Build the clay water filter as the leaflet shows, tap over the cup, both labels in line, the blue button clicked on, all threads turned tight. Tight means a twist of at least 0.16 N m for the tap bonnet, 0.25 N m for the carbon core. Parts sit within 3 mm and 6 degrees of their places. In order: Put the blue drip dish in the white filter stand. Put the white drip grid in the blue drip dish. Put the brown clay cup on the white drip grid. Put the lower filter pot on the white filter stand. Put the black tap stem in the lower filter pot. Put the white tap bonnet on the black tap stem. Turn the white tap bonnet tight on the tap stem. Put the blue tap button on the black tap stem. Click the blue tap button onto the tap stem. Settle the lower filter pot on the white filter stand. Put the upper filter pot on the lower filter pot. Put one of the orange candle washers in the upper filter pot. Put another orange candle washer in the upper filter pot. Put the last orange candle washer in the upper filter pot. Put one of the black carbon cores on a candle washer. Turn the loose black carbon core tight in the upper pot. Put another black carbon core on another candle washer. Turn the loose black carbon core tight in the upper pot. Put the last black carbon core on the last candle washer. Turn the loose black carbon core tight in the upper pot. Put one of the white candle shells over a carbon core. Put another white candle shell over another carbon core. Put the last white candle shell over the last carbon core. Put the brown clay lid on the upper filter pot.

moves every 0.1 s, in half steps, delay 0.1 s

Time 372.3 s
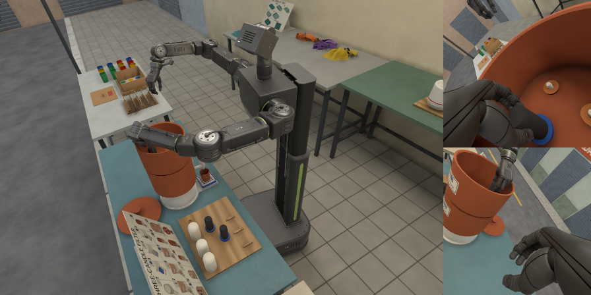C541 R394668567500600500451500413022t513522605i520557605m505556605r492534556l482533550e468639622 L397692475500600500526500403030t514482604i520439605m505439605r492466551l483466547e472651426

L506496499500438500500t499501500i500498500m500498500e525474452
L504498498498390499500t500501500i500498500m500497500
L506498499500366500500t500503500i500496500m500496500
L506498501501360503500t500505500i499494500m500495500r500500501l500500501e528402482
L505498503502362504500i500496500m500497500r500500502
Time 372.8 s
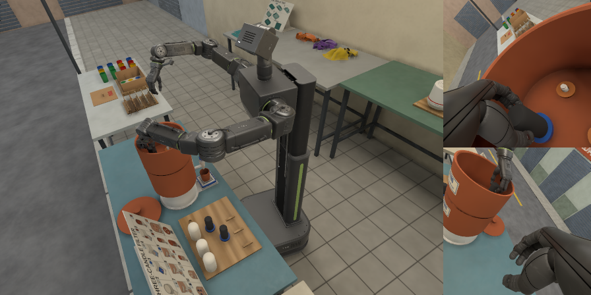C541 R394667566500600500451500413022t513522605i520557605m505556605r492534556l482533550e468639621 L397692475501600498572498431037t513485605i520435605m505435605r492466552l482467548e475645420

L504498505502362504500i500499500l500500501e498404553
L502498501503360502500l500500501
L500496500501358503500t500498500m500501500r499500502l500500502e470468585
L499496497501356503500t500492499i500503500m500504499r499500501l500500501
L501496498499378502500t499498500i500502500m500502500l500500501
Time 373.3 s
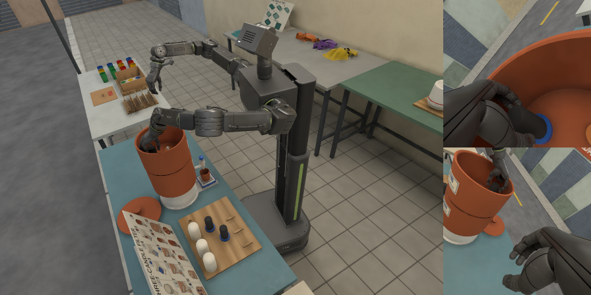C541 R394668567500600500451500413022t513522605i520557605m505556605r492534556l482533550e468639621 L397692475501600500597499523042t513487605i520433605m505433605r492466555l482467550e475628429

L503498499499420502500t499496500i500505500m500505500
Lt500501500i500505500m500504500
L504500498498486499500t500501500i500505500m500505500
Li500505500m500501500
Lt501494499i500502499m500502499
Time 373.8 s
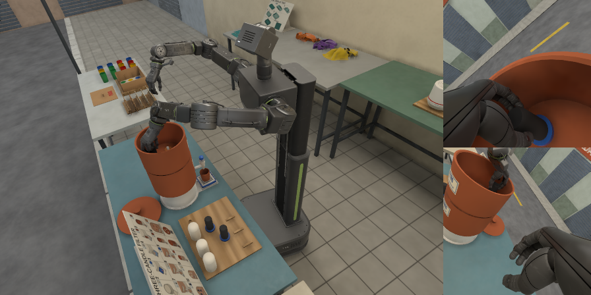C541 R394668566500600500451500413022t513522605i520557605m505556605r492534556l482533550e468639621 L397692475500600500577500564033t512485604i520439605m505438605r491466555l482467550e471629440

L504498500500500500500t501486498i499505499m500506498r500500498l501500498
L504498500t502481496i499507498m500508497
L503498499500508500500t501483496r500500497
L503498499500546500500t501483496i499510498m500509497l501500498e512496465
L503498499500590500500t501487497i499508498m500508498r500500498
